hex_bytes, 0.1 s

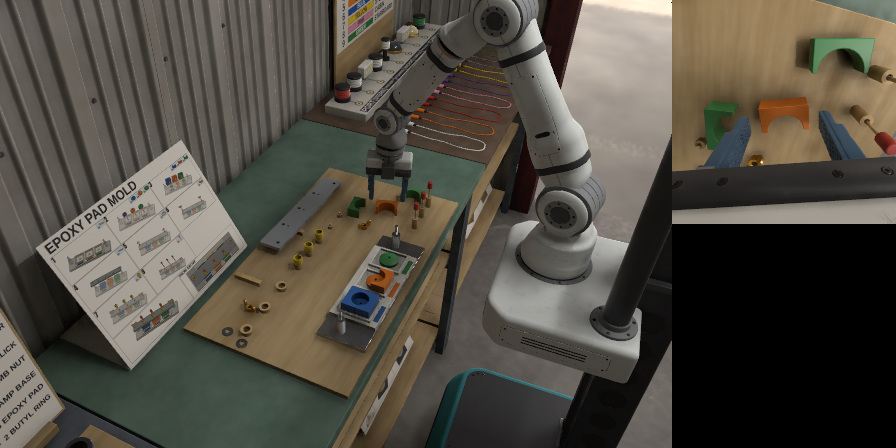R 129 924 1270, 0 100 -1, 99 0 -15, 70. Base. Camera 986, 0 63 78, 100 0 0

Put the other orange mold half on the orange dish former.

7F18028268008008005C3800800800
